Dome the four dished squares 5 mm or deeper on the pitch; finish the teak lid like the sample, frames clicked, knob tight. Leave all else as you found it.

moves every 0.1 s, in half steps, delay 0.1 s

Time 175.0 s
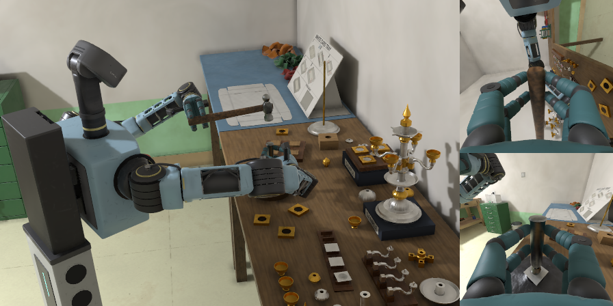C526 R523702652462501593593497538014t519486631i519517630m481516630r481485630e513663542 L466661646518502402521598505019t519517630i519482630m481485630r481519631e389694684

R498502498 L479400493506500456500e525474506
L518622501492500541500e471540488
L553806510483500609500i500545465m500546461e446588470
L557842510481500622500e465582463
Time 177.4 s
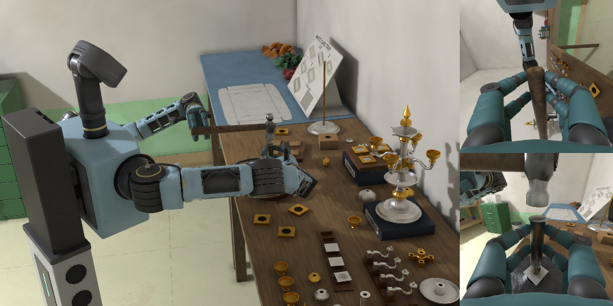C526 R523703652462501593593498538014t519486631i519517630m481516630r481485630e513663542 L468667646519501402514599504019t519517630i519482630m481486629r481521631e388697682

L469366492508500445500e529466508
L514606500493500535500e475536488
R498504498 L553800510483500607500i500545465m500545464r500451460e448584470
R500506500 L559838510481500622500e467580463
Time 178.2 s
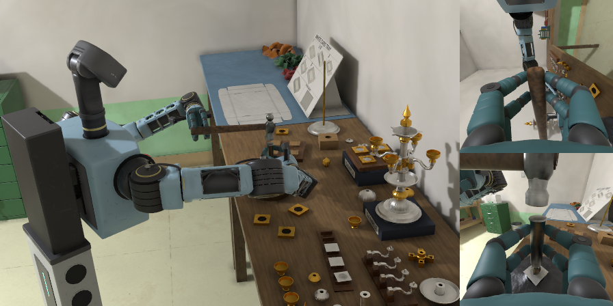C526 R523703652462501593593497538014t519486631i519517630m481516630r481485630e513663542 L468667646518501402514599504019t518517630i519482630m481486630r481521631e388697682

L469366492510500445500e529464510
L514606500493500535500e475536488
L553800510481498606500i500545464m500545463r500451459e448586470
L559838510479500622500e465580463
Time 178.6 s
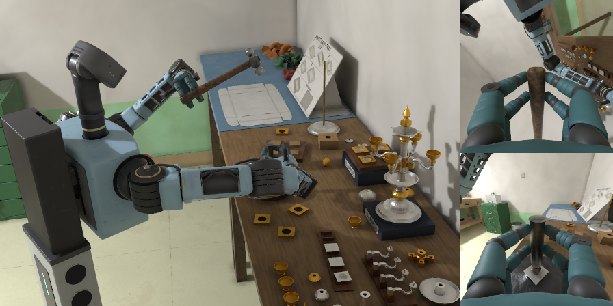C526 R523703652462501593593497538014t519486631i519517630m481516630r481485630e513663542 L465651645519502402534593509019t518518630i519483630m481484630r481519630e393689686

L518638501493500550500e484530486
R499502496 L473382490510500457500t500470484m500544464r500451459e508474513
L443198488522500390500e542426530
L437168487522502374500i500547463m500542466e569406528
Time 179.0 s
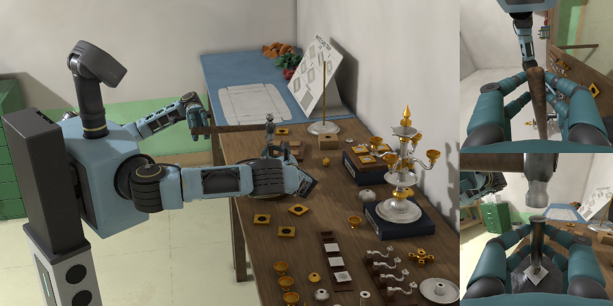C526 R523703652462501593593498538014t519486631i519517630m481516630r481485630e513663542 L468667646519502402514599505019t519517630i519482630m481486629r481521631e388697682

L469366492508502445500e529464510
L514606500493500535500e473536488
L553798510481498606500i500545465m500545464e446586470
L559838510481498622500i500546464r500452460e465582463
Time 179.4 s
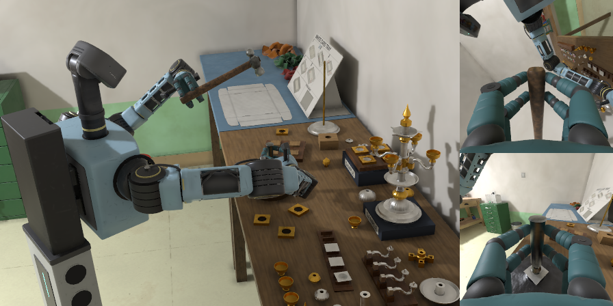C526 R523703652462501593593497538014t519486631i519517630m481516630r481485630e513663542 L465651645519502402534594509019t518517630i519482630m481484630r481519630e393689686

L518638501493500550500e484532486
L473384490508500457500e508474513
L443198488520500390500m500547463r500453461e540426530
L437168487520502374500i500547463m500542466r500450460e567406528
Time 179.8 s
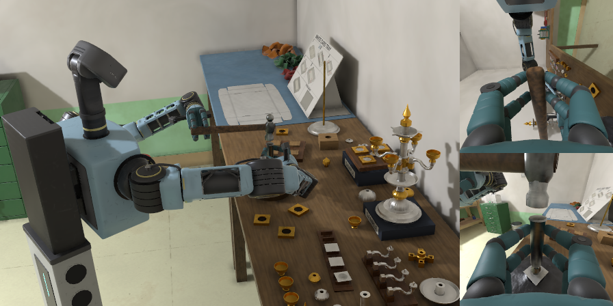C526 R523703652462501593593497538014t519486631i519517630m481516630r481485630e513663542 L468667646519502402514599505019t519517630i519482631m481486630r481521631e388697682

L469366492508502445500e529464510
L514606498493500535500r500450459e475536488
L553798508483498609500m500545464e448586470
R500504500 L557838510481498622500e465580463
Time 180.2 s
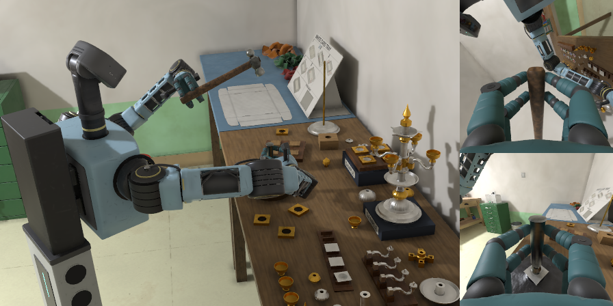C526 R523703652462501593593497538014t519486631i519517630m481516630r481485630e513663542 L465651645519502402534594509019t518517630i519482631m481484630r481518630e393689686

L518638503493500550500e484530486
L477414493506500469500e503482510
L475388492510500461500i500545464m500547462r500453461e502476514
R499502496 L493486495505500495500i500547463m500543465r500450460e500496502
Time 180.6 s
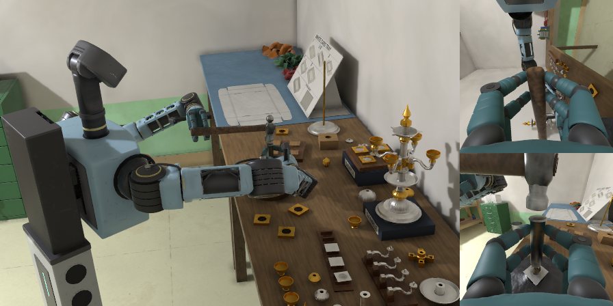C526 R523703652462501593593497538014t519486631i519517630m481516630r481485630e513663542 L468670646519502402510599504019t519517630i519482631m481486630r481520630e388697682

Rt499529483i501457469m501457469r501542468 L508562499497500520500e497514492
R500502500 L510554501e499512492
Le503504496
hold
